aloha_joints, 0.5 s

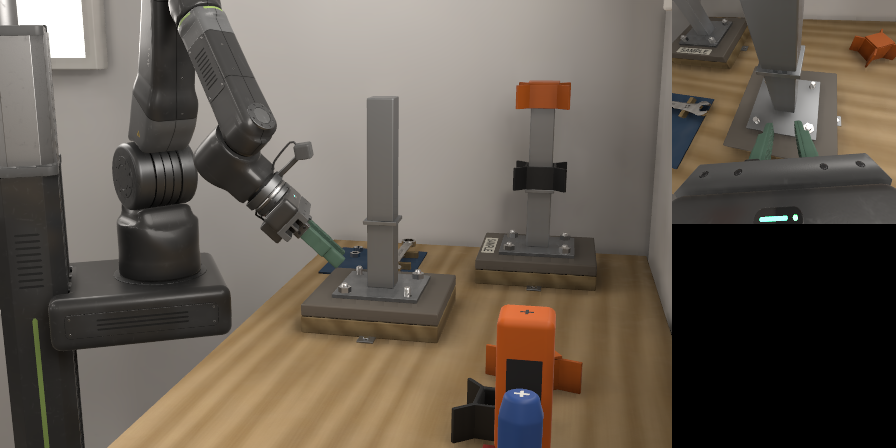R joints 68 24 115 78 36 62, 305 -310 96, 70 -19 -69, -27 -96 0, 29. Torso joints 385. Camera -20 -1540 438, 25 94 -23, 97 -26 -1
[1.195, 0.425, 2.005, 1.357, 0.632, 1.090, 0.26, 0.385]

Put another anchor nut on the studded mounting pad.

[0.937, 0.318, 2.145, 1.388, 0.637, 1.029, 0.26, 0.385]
